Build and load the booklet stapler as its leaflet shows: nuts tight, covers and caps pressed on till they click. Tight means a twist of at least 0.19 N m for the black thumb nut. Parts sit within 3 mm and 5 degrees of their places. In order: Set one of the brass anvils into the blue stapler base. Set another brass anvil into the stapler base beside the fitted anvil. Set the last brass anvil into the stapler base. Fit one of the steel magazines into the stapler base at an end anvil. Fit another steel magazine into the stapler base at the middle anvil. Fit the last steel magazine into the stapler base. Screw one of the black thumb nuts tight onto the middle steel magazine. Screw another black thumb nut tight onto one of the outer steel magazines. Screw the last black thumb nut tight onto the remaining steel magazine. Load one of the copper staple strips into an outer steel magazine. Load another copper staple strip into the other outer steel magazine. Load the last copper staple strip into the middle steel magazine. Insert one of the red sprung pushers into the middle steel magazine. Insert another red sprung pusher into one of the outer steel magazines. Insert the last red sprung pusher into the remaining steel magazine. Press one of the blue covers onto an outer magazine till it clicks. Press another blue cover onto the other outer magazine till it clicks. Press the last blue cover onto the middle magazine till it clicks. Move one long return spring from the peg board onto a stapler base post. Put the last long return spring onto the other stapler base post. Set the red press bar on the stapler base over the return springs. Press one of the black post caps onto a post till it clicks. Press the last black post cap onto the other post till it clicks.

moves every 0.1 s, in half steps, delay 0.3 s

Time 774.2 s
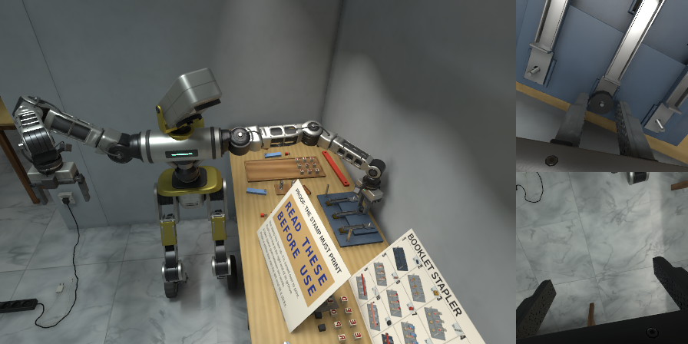C538 R361672428500600500599500515110e320627487 L623738493500600500454500589031e563667530

L500502500500498500493
hold
hold
L500502500500506500500
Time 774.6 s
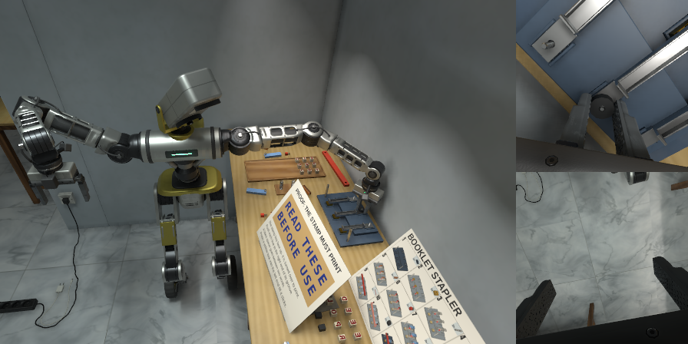C538 R361672428500600500599500515110e320627487 L623739493500600500426500567026e563668529

L500502500500532500500
L500502500500562500500
L500502500500584500500
L500502500500598500500
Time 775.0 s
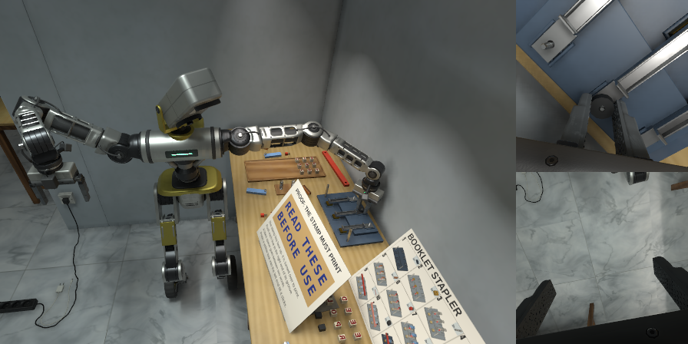C538 R361672428500600500599500515110e320627487 L623739493500600500429500570025e563668529

L500502500500602500500
L500502500500602500500
L500502500500592500500
L500502500500574500510
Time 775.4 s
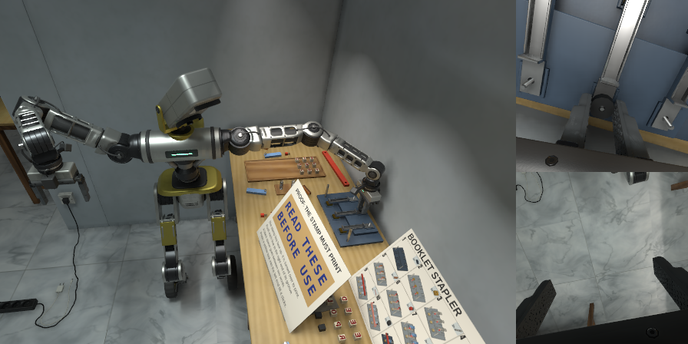C538 R361672428500600500599500515110e320627487 L623740493500600500485500599025e563668529

L500502500500542500506
L500502500500514500500
hold
L500498500500494500500
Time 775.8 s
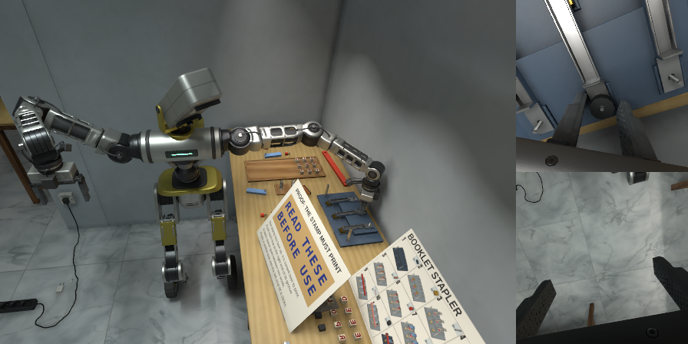C538 R361672428500600500599500515110e320627487 L623740493500600500545500589035e563668529

L500492500500468500500
L500486500500440500500
L500486500500418500500
L500490500500404500500
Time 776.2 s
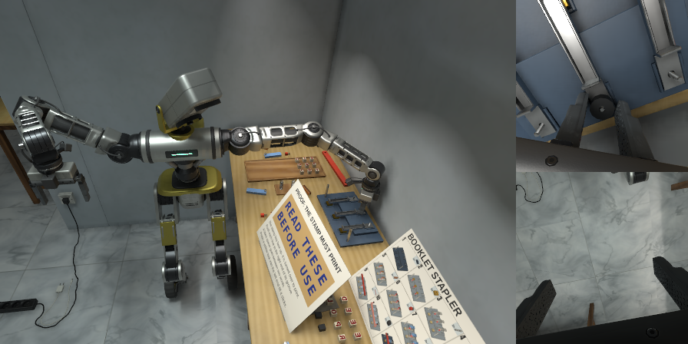C538 R361672428500600500599500515110e320627487 L623740493500600500543500590031e563668529

L500498500500400500500
L500506500500402500500
L500514500500412500500
L500516500500426500493
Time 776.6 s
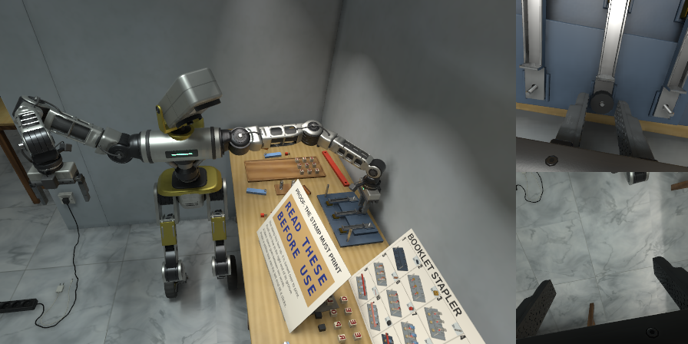C538 R361672428500600500599500515110e320627487 L623737493500600500480500598031e563667530

L500510500500456500500
L500504500500486500493
hold
L500502500500506500500
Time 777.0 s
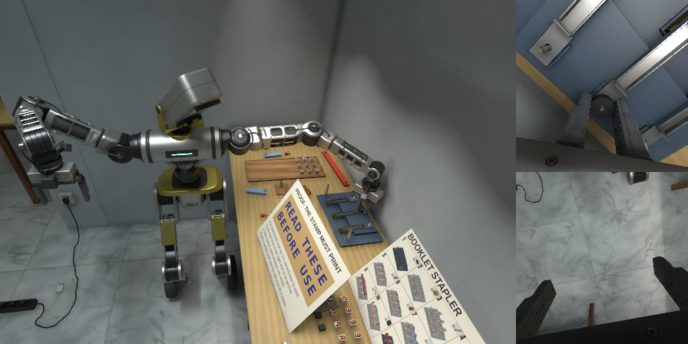C538 R361672428500600500599500515110e320627487 L623740493500600500427500569024e563667529

L500502500500532500493
L500502500500562500504
L500502500500584500500e502506504
L500502500500596500500
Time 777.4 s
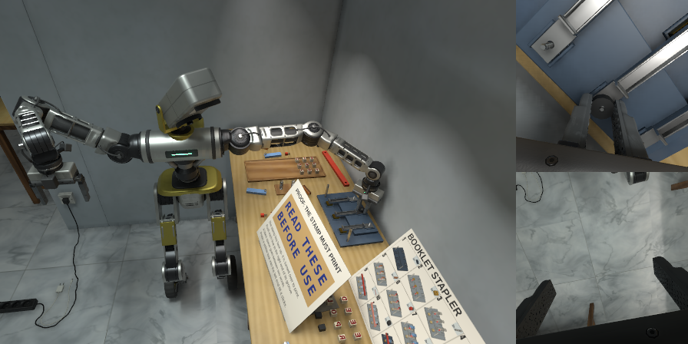C538 R361672428500600500599500515110e320627487 L623740493500600500429500570023e563667529

L500502500500600500500
L500502500500600500500
L500502500500590500500
L500502500500574500500
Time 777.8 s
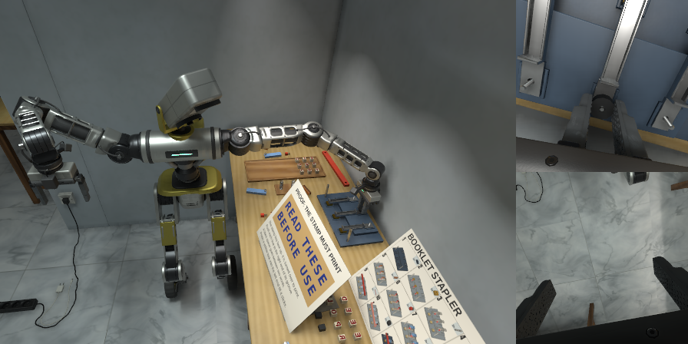C538 R361672428500600500599500515110e320627487 L623740493500600500486500599023e563668529

L500502500500542500500
L500502500500514500500
hold
hold
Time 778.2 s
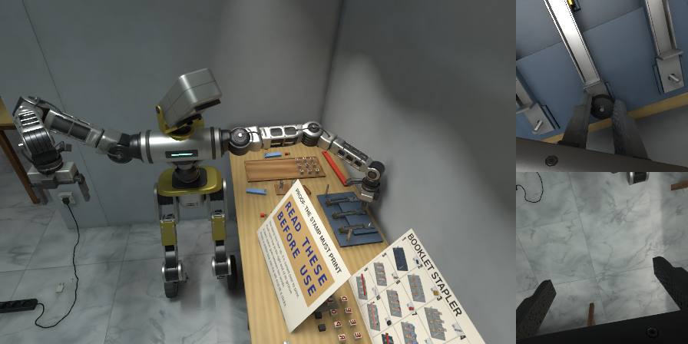C538 R361672428500600500599500515110e320627487 L623740493500600500545500589023e563668529

L500502500500498500510
L500502500500498500508
L500500500500494500500
L500492500500470500500
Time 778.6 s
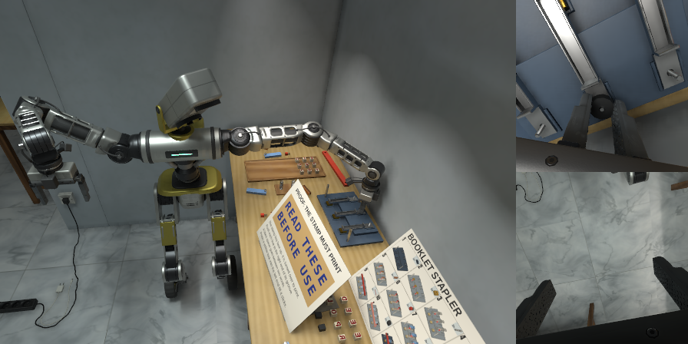C538 R361672428500600500599500515110e320627487 L623740493500600500548500588026e563668529

L500484500500440500500
L500484500500416500500
L500490500500404500500
L500500500500400500500
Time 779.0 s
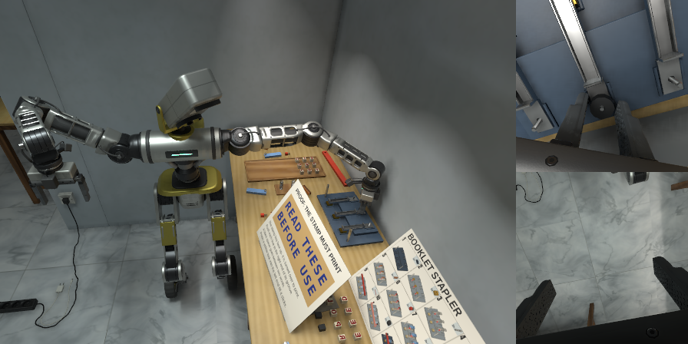C538 R361672428500600500599500515110e320627487 L622739493500600500533500595031e563668530

L500508500500402500500
L501514499500412500500
L500516500500426500493
L500510500500456500500
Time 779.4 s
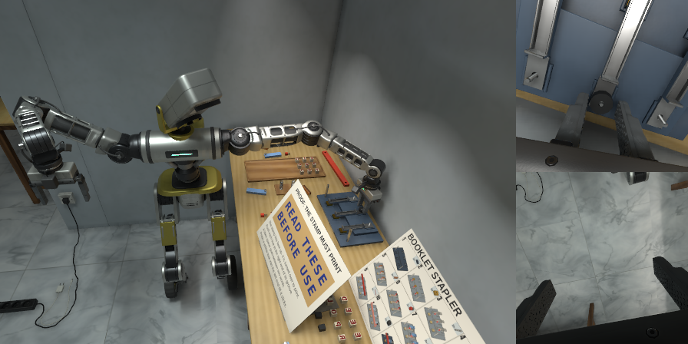C538 R361672428500600500599500515110e320627487 L622737493500600500462500592031e563667530

L500506500499486499493
hold
L500506500500506500500
L500506500501532501500
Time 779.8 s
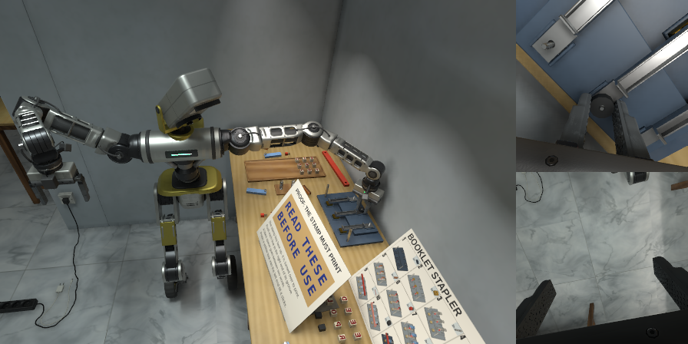C538 R361672428500600500599500515110e320627487 L623739493500600500425500567025e563667529

L500506500501562501500
L500506500500586500500
L500506500500598500500
L500506500500602500500
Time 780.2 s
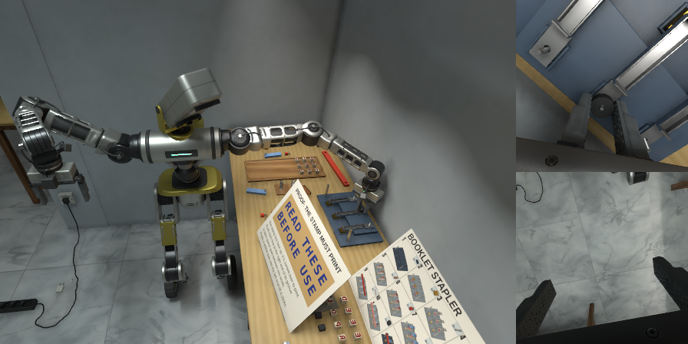C538 R361672428500600500599500515110e320627487 L623739493500600500437500578025e563667529

L500506500501602499500
L500506500501592499500
L500506500501576501510
L500506500501546501506
